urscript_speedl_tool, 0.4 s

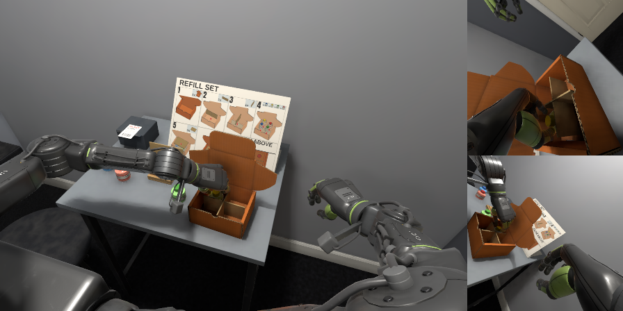R 221 512 411, -2 92 40, -31 -38 87, 13, tips 15 33 125, 24 61 125, 6 61 126, -10 40 66, -21 39 60. L -34 636 562, 3 90 43, -100 4 -3, 16, tips 15 -25 124, 15 -69 125, 7 -43 73, -10 -40 63, -21 -39 59. Base. Camera 1506, 2 65 76, 100 -3 0

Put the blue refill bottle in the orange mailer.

speedl(in_tool([0.000, 0.000, 0.000, 0.00, 0.00, 0.00]), a=5) # right
rq_move(220) # right
set_thumb([0.000, 0.000, 0.000]) # right
set_index([0.000, 0.000, 0.000]) # right
set_middle([0.000, 0.000, 0.000]) # right
set_ring([0.000, 0.000, 0.000]) # right
set_little([0.000, 0.000, 0.000]) # right
speedl(in_tool([-0.045, 0.036, -0.077, 0.00, 0.00, 0.00]), a=5) # left
rq_move(192) # left
set_thumb([-0.001, 0.013, 0.000]) # left
set_index([0.000, -0.013, 0.000]) # left
set_middle([0.000, 0.000, 0.000]) # left
set_ring([0.000, 0.000, 0.009]) # left
set_little([0.000, 0.000, 0.000]) # left
set_base([0.000, 0.000, 0.000])
